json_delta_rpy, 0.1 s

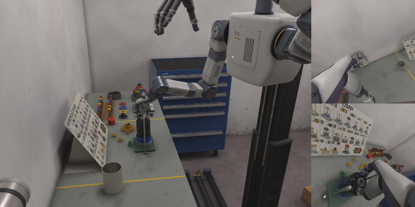R 461 -340 976, 0 0 -100, 49 -87 0, 34, tips 15 22 124, 24 71 125, 7 71 125, -10 41 62, -22 39 57. L 530 191 1496, 0 0 -100, -100 0 0, 96, tips 15 12 123, 21 -106 124, 4 -106 125, -13 -107 122, -28 -104 102. Base. Camera 871 873 1589, -34 -86 -39, -93 37 -1

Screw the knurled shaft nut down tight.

{"right": {"position": {"x": 0.3, "y": 0.5, "z": 0.6}, "rotation": {"roll": 0.0, "pitch": 0.0, "yaw": 8.2}, "grip": 0.35, "ring": {"ring_x": 0.0, "ring_y": -0.4, "ring_z": 1.2}}}
